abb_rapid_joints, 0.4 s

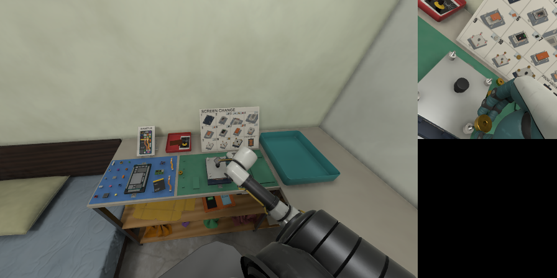R joints -8 35 122 11 -80 43, 399 -385 99, 0 0 -100, 90 -44 0, 18, tips 15 29 125, 24 62 126, 6 63 125, -10 43 56, -22 42 51. Torso joints 388. Base. Head -32 40. Camera 70 -49 696, 64 -40 -65, -52 -85 1
MoveAbsJ [-8.3,35.3,121.9,11.1,-79.6,43.1], vmax, fine, tool0;
g_MoveTo 18.2;
Set_thumb [14.7,29.4,124.5];
Set_index [24.0,62.3,125.6];
Set_middle [6.2,62.9,125.2];
Set_ring [-10.0,42.9,56.0];
Set_little [-22.0,41.8,51.0];
Set_torso [387.6];
Set_base [0.0,0.0,0.0];
Set_head [-31.6,40.0];

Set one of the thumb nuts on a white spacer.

MoveAbsJ [-8.0,34.9,120.7,12.0,-79.0,42.7], vmax, fine, tool0;
g_MoveTo 3.4;
Set_thumb [15.9,42.6,121.1];
Set_index [22.7,55.9,123.7];
Set_middle [5.9,57.1,123.1];
Set_ring [-10.1,43.2,55.8];
Set_little [-21.6,41.9,51.2];
Set_base [0.0,-0.1,0.0];
Set_head [-31.4,40.0];
